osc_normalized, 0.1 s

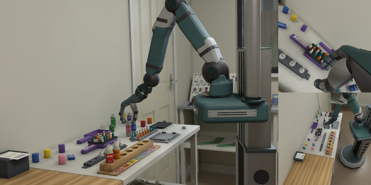R 457 -157 130, 4 -1 -100, 91 -41 4, 37, tips 15 20 124, 21 73 126, 4 73 125. Base. Camera 245 1611 487, 9 -99 -12, -100 -8 -4

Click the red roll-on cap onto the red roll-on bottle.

[-0.010, -0.147, -0.008, -0.004, -0.005, -0.082, 0.22, 0.000, 0.000, 0.000, 0.000, 0.000, 0.000, 0.000, 0.000, 0.000, 0.000, 0.000, 0.000]
